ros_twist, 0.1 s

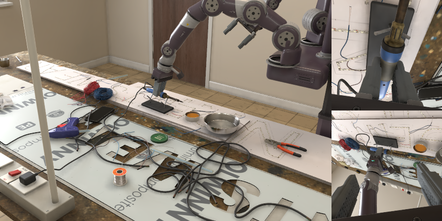R 333 107 336, 48 52 -70, -86 11 -50, 90. L 563 375 97, 24 7 -97, 5 99 9, 21. Camera -441 1611 743, 56 -72 -42, -79 -61 0

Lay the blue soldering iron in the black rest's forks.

right_twist: {linear: {x: 0.000, y: 0.000, z: 0.000}, angular: {x: 0.00, y: 0.00, z: 0.00}}
right_gripper: {position: 0.090}
left_twist: {linear: {x: -0.008, y: 0.004, z: -0.065}, angular: {x: 0.00, y: 0.00, z: 0.00}}
left_gripper: {position: 0.000}
